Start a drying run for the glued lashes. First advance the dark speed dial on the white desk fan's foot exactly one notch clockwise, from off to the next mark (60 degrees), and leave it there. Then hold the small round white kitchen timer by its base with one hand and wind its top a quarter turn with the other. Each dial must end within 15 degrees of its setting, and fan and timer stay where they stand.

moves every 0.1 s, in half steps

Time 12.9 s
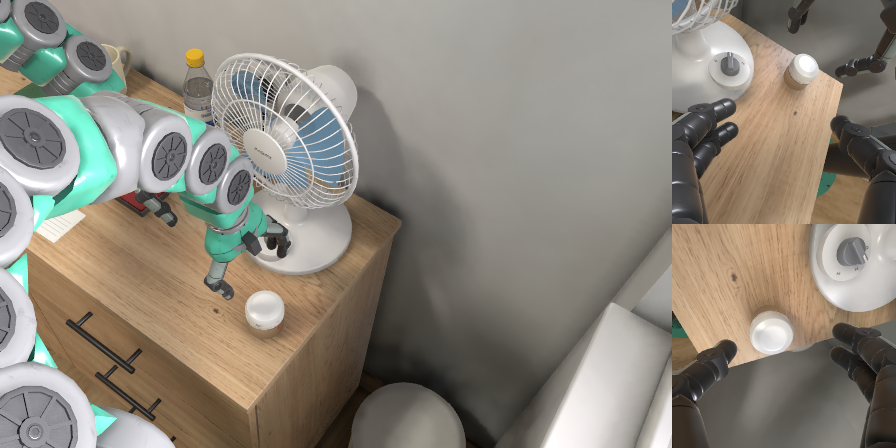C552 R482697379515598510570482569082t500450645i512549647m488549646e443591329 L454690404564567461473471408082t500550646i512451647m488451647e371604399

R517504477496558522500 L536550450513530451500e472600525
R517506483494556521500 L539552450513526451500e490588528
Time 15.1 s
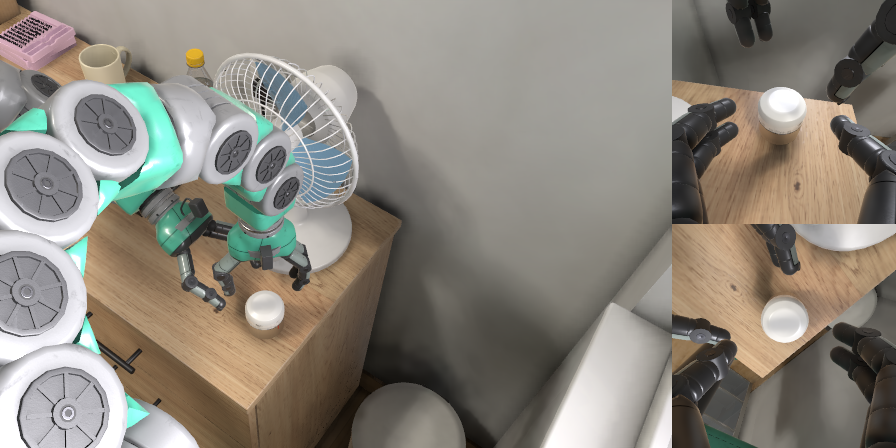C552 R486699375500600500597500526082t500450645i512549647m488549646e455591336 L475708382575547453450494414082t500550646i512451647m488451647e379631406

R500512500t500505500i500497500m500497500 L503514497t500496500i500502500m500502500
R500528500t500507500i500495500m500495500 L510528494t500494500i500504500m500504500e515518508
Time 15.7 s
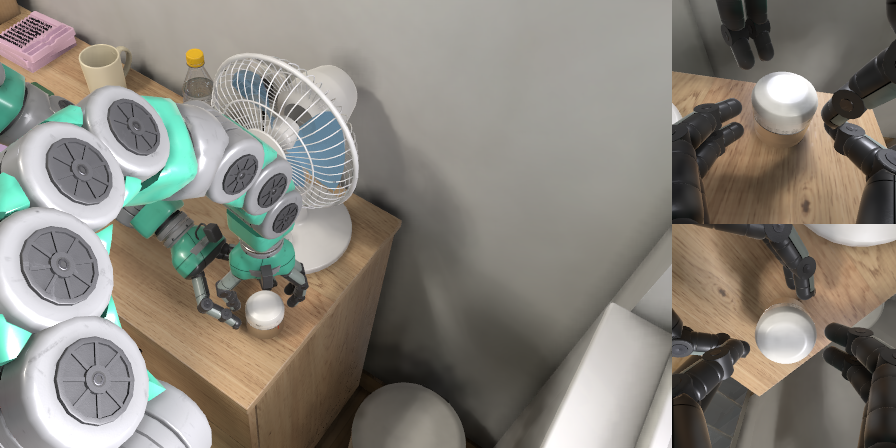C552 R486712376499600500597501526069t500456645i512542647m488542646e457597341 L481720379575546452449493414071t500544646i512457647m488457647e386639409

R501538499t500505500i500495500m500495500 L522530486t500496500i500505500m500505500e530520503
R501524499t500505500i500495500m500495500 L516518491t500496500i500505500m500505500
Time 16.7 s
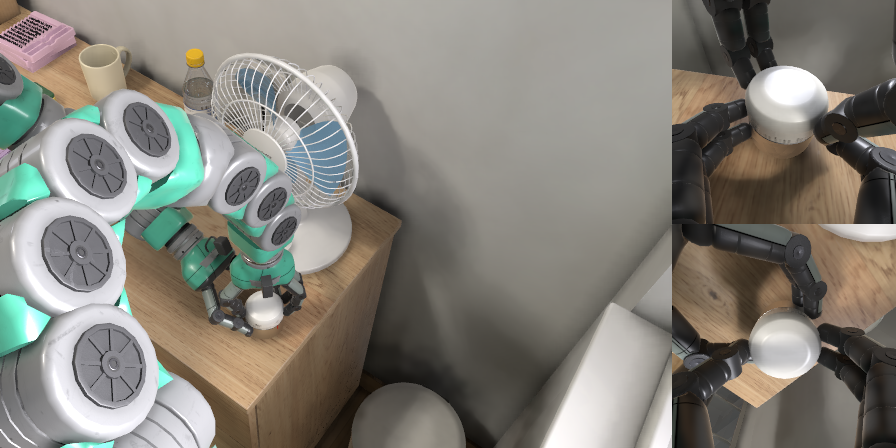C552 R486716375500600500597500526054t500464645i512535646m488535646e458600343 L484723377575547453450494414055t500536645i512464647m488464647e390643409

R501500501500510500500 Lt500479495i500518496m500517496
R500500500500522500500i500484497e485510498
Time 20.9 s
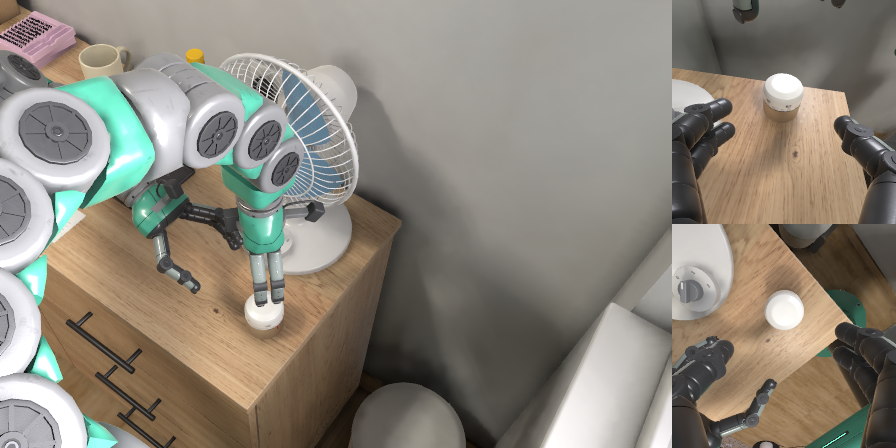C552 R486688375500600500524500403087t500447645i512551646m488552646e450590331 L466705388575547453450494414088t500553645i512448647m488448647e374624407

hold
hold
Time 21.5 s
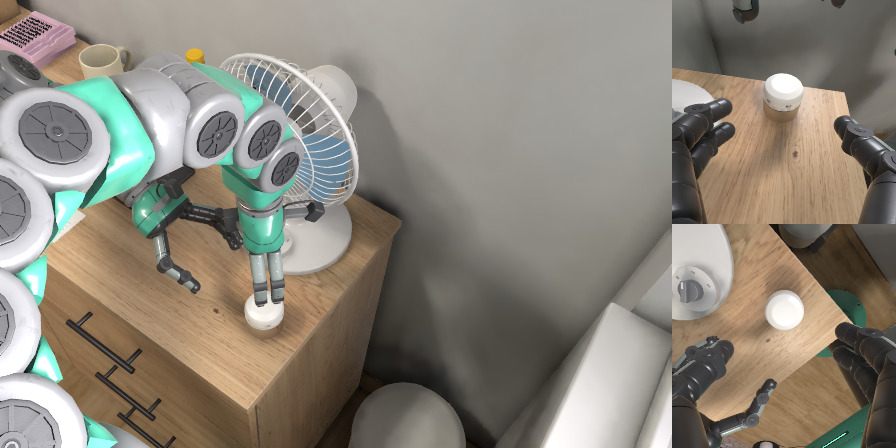C552 R486688375500600500524500403087t500447645i512551646m488552646e450590331 L466705388575547453450494414088t500553645i512448647m488448647e374624407

hold
hold
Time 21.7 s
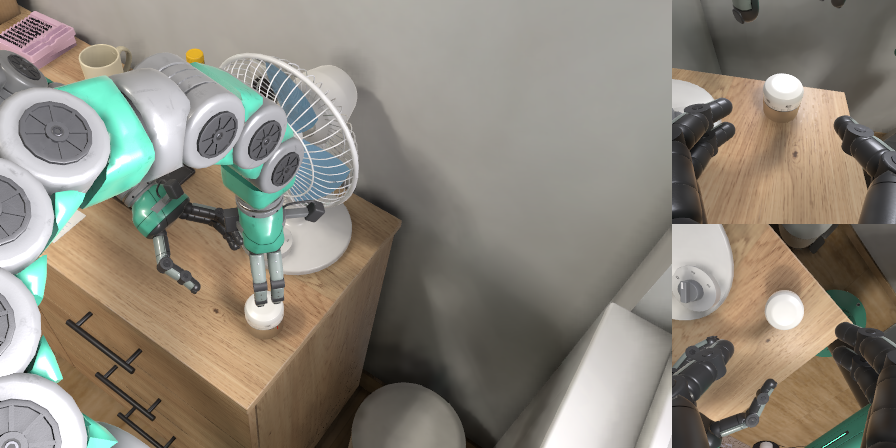C552 R486688375500600500524500403087t500447645i512551646m488552646e450590331 L466705388575547453450494414088t500553645i512448647m488448647e374624407

hold
hold
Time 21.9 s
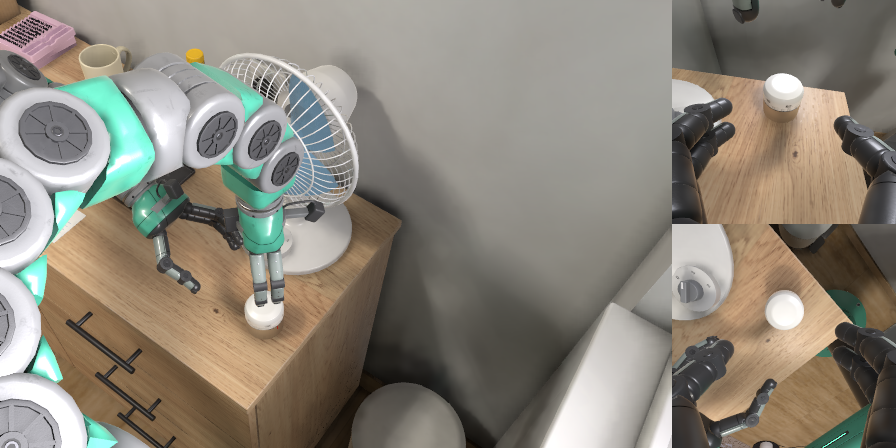C552 R486688375500600500524500403087t500447645i512551646m488552646e450590331 L466705388575547453450494414088t500553645i512448647m488448647e374624407

hold
hold
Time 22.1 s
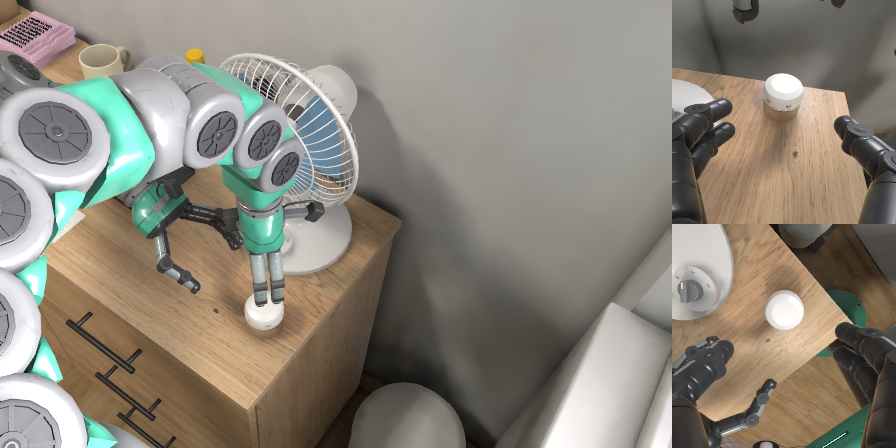C552 R486688375500600500524500403087t500447645i512551646m488552646e450590331 L466705388575547453450494414088t500553645i512448647m488448647e374624407

hold
hold
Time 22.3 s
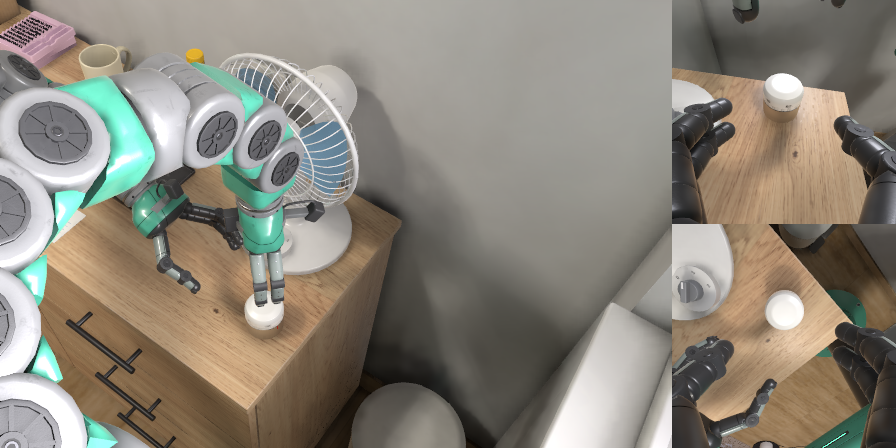C552 R486688375500600500524500403087t500447645i512551646m488552646e450590331 L466705388575547453450494414088t500553645i512448647m488448647e374624407

hold
hold
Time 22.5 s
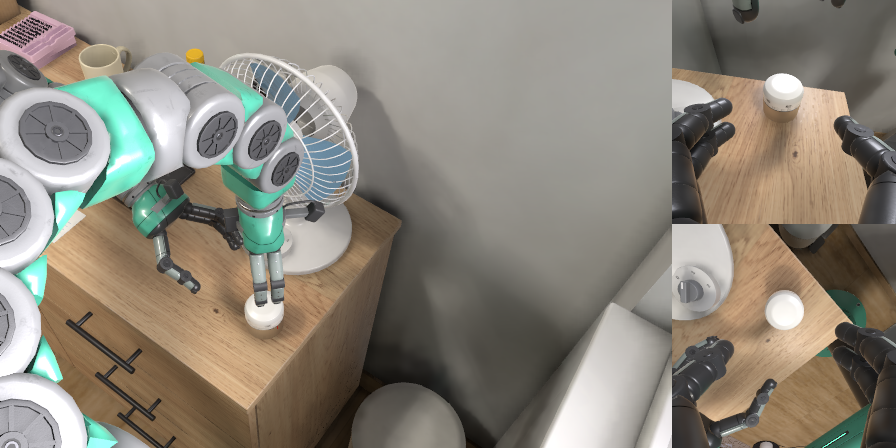C552 R486688375500600500524500403087t500447645i512551646m488552646e450590331 L466705388575547453450494414088t500553645i512448647m488448647e374624407

hold
hold
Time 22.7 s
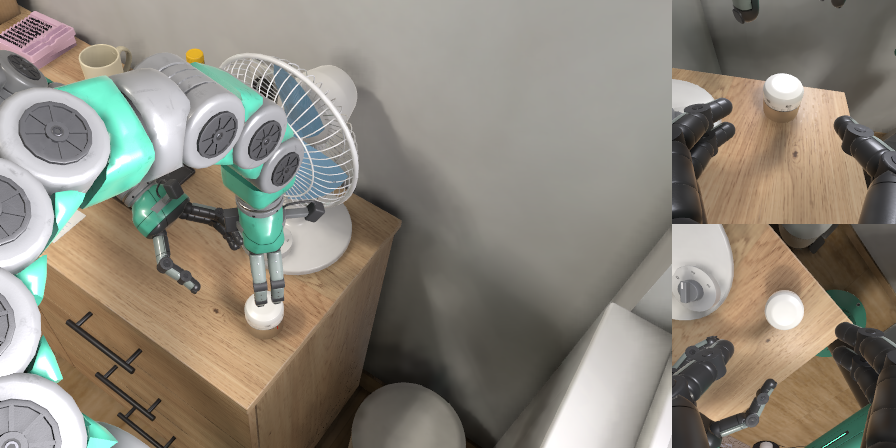C552 R486688375500600500524500403087t500447645i512551646m488552646e450590331 L466705388575547453450494414088t500553645i512448647m488448647e374624407

hold
hold
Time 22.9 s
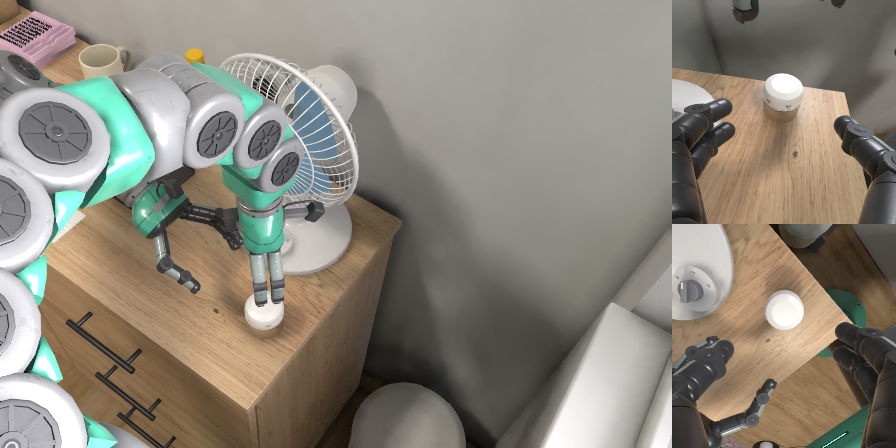C552 R486688375500600500524500403087t500447645i512551646m488552646e450590331 L466705388575547453450494414088t500553645i512448647m488448647e374624407

hold
hold
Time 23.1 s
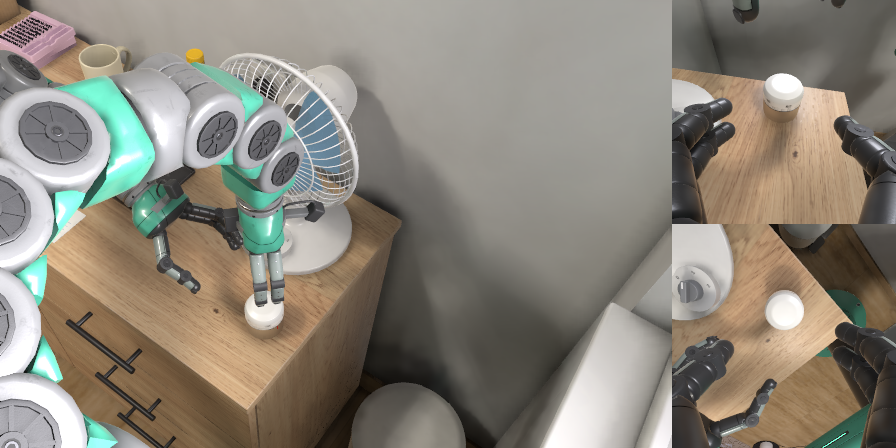C552 R486688375500600500524500403087t500447645i512551646m488552646e450590331 L466705388575547453450494414088t500553645i512448647m488448647e374624407

done
